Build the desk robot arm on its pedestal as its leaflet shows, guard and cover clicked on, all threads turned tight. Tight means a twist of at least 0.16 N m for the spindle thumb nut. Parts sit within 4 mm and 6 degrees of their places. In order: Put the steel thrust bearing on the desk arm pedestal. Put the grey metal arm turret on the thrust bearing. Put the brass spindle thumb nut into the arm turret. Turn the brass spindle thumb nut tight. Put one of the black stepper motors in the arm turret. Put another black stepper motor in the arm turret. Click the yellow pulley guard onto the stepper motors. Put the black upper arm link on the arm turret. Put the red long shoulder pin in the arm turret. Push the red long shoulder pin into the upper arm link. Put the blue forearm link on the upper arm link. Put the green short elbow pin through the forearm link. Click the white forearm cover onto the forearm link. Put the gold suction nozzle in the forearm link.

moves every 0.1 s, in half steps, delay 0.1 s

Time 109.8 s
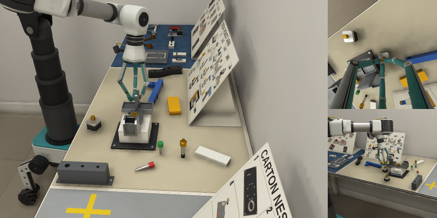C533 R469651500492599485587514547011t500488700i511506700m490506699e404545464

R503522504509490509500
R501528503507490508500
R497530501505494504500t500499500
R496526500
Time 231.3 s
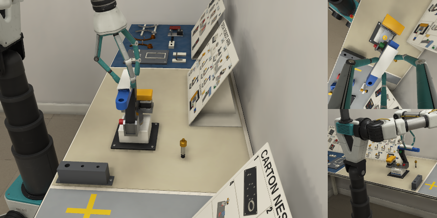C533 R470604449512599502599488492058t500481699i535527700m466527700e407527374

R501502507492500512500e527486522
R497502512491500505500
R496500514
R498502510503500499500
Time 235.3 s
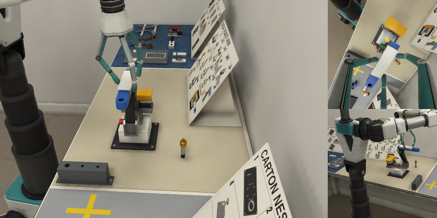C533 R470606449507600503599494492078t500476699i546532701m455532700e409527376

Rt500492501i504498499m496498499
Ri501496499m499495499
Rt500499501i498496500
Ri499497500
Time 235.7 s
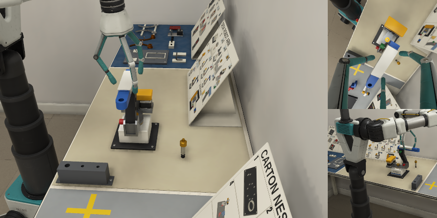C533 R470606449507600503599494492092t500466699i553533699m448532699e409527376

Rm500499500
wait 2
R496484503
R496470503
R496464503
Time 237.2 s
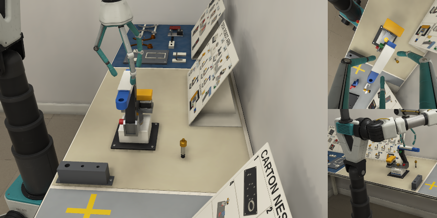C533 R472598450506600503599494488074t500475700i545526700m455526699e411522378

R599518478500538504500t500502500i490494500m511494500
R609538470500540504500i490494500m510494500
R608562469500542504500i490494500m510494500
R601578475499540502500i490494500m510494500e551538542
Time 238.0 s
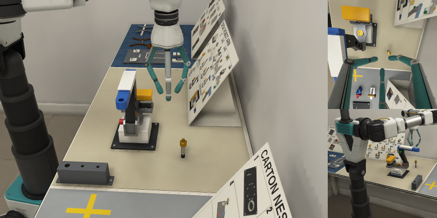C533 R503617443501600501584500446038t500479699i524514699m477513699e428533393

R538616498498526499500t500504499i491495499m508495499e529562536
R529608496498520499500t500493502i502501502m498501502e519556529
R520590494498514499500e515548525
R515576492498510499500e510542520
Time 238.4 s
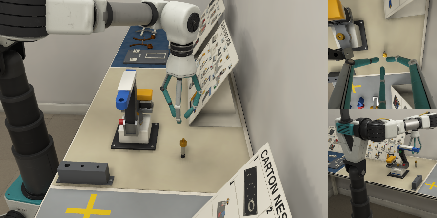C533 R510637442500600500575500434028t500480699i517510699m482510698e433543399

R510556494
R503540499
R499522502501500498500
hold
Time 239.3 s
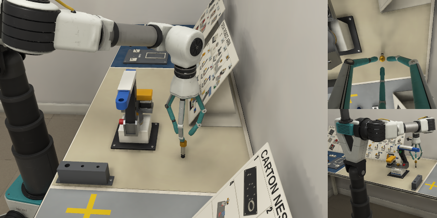C533 R512648441500600500573500432033t500477700i519511699m481511699e433548400

R498512504500508500500
R498526504500514500500
R498538504500514500500
R498540504
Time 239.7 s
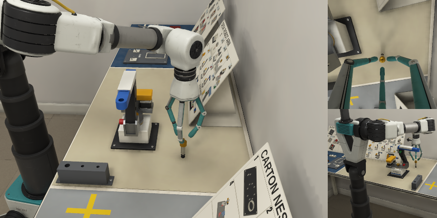C533 R512651441500600500570500428033t500477700i519511699m481511699e433549401

R498530504
R498518504
hold
R499502502
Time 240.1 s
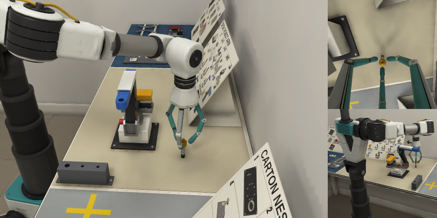C533 R512656441500600500568500427033t500477700i519511699m481511699e434553402

hold
hold
hold
Rt500505501i496498501m504498501
hold
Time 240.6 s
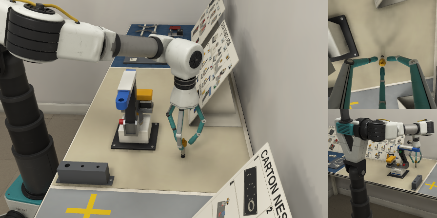C533 R512656441500600500568500427033t500477700i519511699m481511699e434553402

Rt500505500i496498500m505497500
Rt500506499i495497499m506497499
hold
Rm503498500
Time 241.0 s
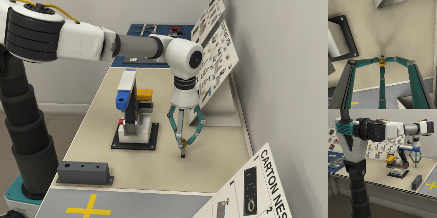C533 R512656441500600500568500427020t500484700i514508700m486508700e434553402

Rt500505499i495497500m505496499
Rt500507498
Rt500508498m506495498
Rt500508498i493496499m507494498
Ri492495497m507493497
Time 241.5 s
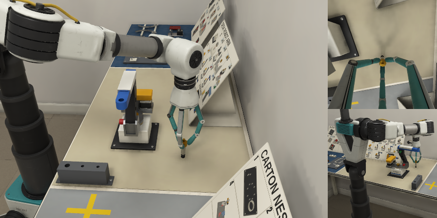C533 R512656441500600500568500427018t500486700i514509701m486508700e434553402

Rt500508497i493494497
hold
hold
R498486504
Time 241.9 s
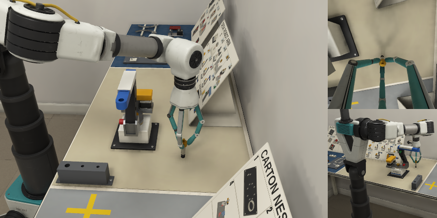C533 R512656441500600500568500427018t500486700i513508700m486508700e434553402

R498472504
R498462504
R497460501e504476497
R497468501e500480496
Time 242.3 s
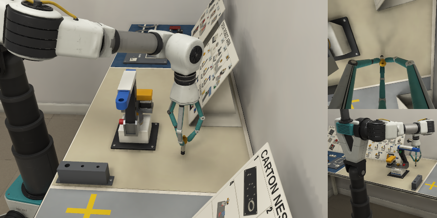C533 R512652441500600500568500427018t500486699i513508701m486508700e434551401

R499474502
hold
hold
hold
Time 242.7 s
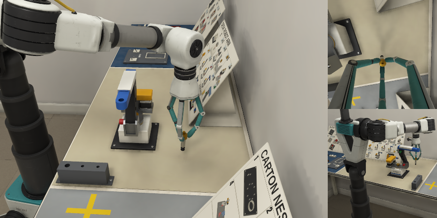C533 R512649441500600500568500427018t500486699i513508701m486508700e434548401

hold
R494478499
R489456495
R484424492498498499500
R479404492498496499500
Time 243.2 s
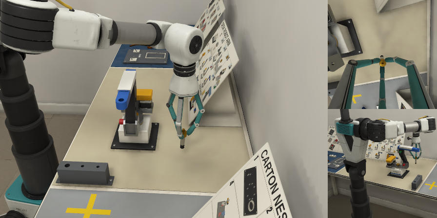C533 R511645441500600500568500427018t500486699i513508701m486508700e433547399

R475386497500494500500e476442467
R470374497500492500500e472436465
R463370498500492500500e472430467
R456370499500490500500
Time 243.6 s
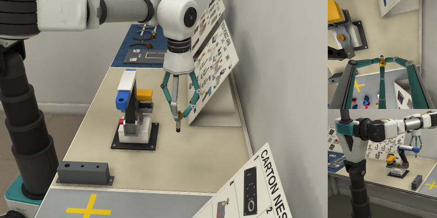C533 R507626439501600500571499429018t500486699i513508701m486508700e429538394

R448372498499490497500
R438380495499490497500
R426388487499488497500
R416396480500488500500e434456449
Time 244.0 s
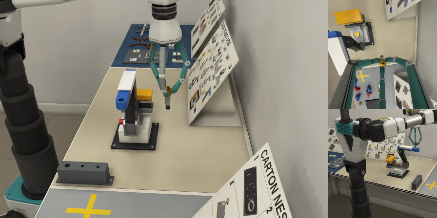C533 R498605438504600500575497434018t500486699i513508701m486508700e422527387

R405410471500488500500e421462443
R398426463500488500500e411468440
R398446458498488499500e408482441
R404462455498490499500
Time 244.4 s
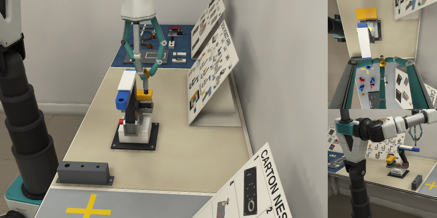C533 R481590432505600500580496440018t500486699i513508701m486508700e405519375

R420478460500492500500
R438490464
R462504478
R480516491
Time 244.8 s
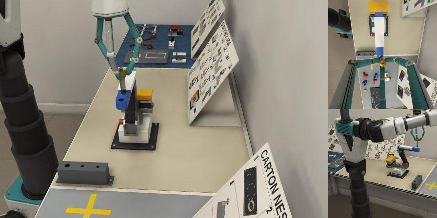C533 R469588425506600500582495443018t500486699i513508701m486508700e394520368

hold
R498508504
hold
hold
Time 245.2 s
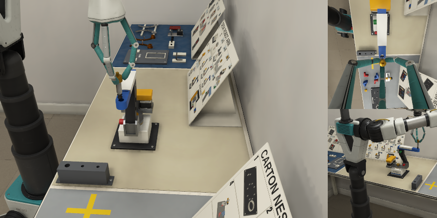C533 R469590425505600500582496443018t500486699i513508701m486508700e393521368

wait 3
R499498506494498499500
R502500510492496498500
R502502510492496498500
R501504507
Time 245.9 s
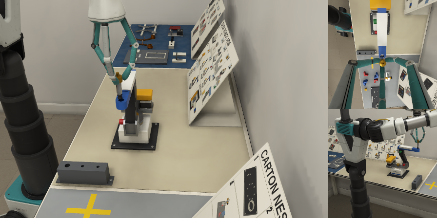C533 R469590425506600497583494444018t500486699i513508701m486508700e395521369

R501508503
R499510502
R499512502
R498510504
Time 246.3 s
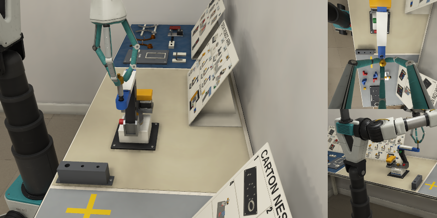C533 R469592425506600496583493445018t500486699i513508701m486508700e395522369

R496506503
hold
hold
R498498504
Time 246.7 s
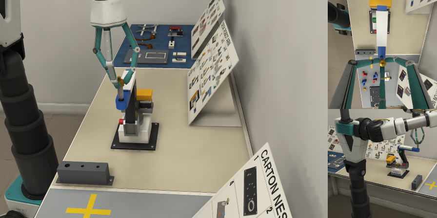C533 R469593425506600496583493445018t500486699i513508701m486508700e395522369

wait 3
R499506502
R499514502
R497520501
R496520503
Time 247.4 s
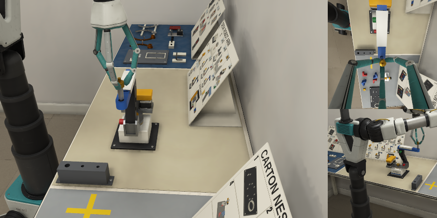C533 R469595425506600496583493445018t500486699i513508701m486508700e396523369

R496520503498502499500
R498522504
R498522504
R499522502501500498500
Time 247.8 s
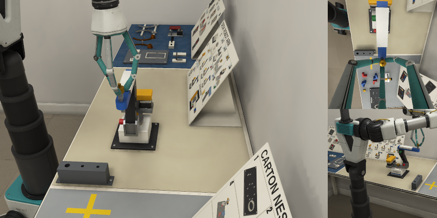C533 R469599425506600495582493444018t500486699i513508701m486508700e396525368

R497520501
R497520501
R496514503
hold
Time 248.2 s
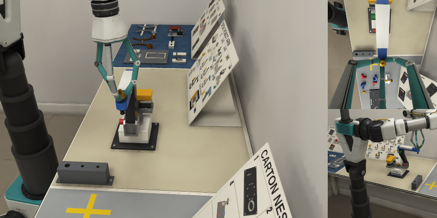C533 R469603425507600496582492444018t500486699i513508701m486508700e395527368

R499500502
hold
hold
hold
hold
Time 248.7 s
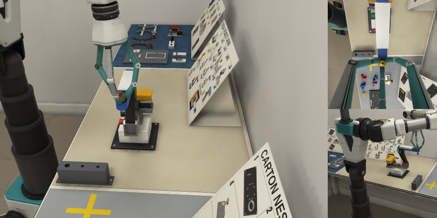C533 R469604425507600496582492444018t500486699i513508701m486508700e395527368

Rt500497499i505503500m495503500
Rm496502499
Rt500497499
Rt500494500i503501500m495503500
R498498504t500494501i501500500m497502501
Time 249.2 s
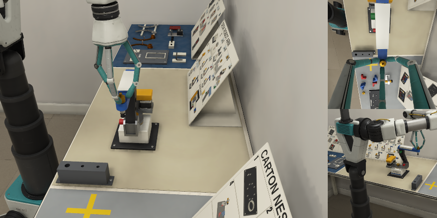C533 R469604425507600496582492444026t500483698i518511701m482510700e395527368

Ri499500500m499501501
Ri499500500m500501500
Ri500500499m500500499
hold
hold
Ri501500500
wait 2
R494478504t500494500i506503500m496502500e492486498
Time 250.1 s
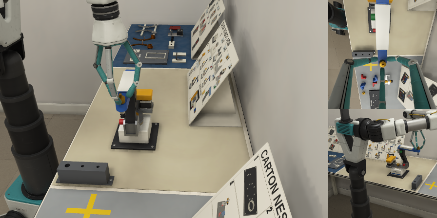C533 R469604425507600496582492444033t500478699i519511700m479512699e395527368

R484460506t500489500i511506500m491505500
R461452508t500484500i514508500m487508500
R434456509t500487500i512507500m488507500
R412464509m493504500
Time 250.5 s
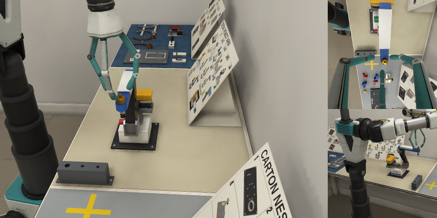C533 R466599426507600496582492444059t500464699i531518700m469518700e394524368

R398468509
R393470511
R402476511e433496482
R436482509
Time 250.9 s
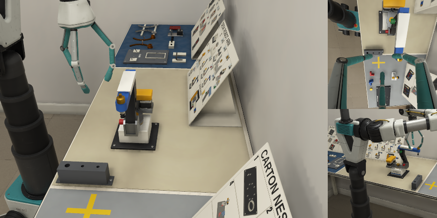C533 R447593427508600496582491444070t500459699i536520700m465520700e380524363

hold
hold
hold
hold
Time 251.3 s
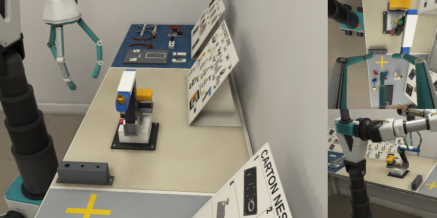C533 R443592427507600496582492444070t500459699i536520700m465520700e378523362

hold
hold
hold
hold
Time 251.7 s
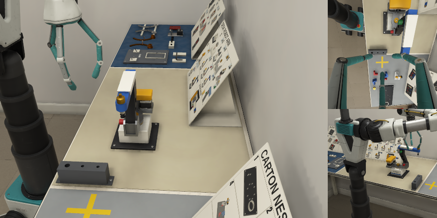C533 R443592427507600496582492444070t500459699i536520700m465520700e378523362

hold
hold
hold
hold
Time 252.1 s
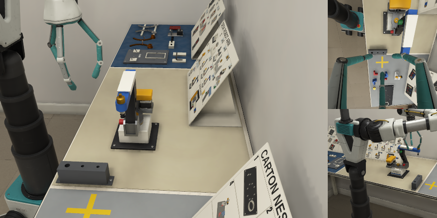C533 R443592427507600496582492444070t500459699i536520700m465520700e378523362

done
